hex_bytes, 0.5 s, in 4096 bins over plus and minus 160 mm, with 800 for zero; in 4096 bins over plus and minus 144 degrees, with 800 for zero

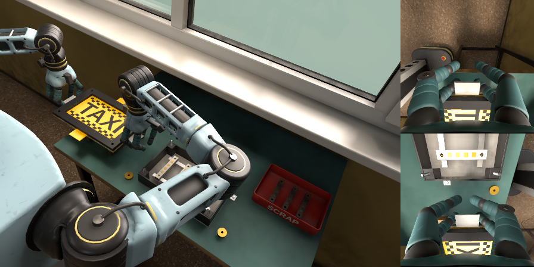R -114 642 568, 0 100 0, -54 0 -84, 12, tips 19 -16 128, 19 12 127, -19 24 130, -19 -23 130. L -383 645 737, 0 100 0, 54 0 84, 25, tips 19 20 131, 19 -20 131, -19 -21 131, -19 21 131. Base. Camera 731, 7 72 69, 100 -10 0

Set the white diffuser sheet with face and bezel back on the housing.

CF87D67F0800800800E3B80080080080080080080080080080080080030482C7DD800800800C67800800800800800800800800800800800800800800800
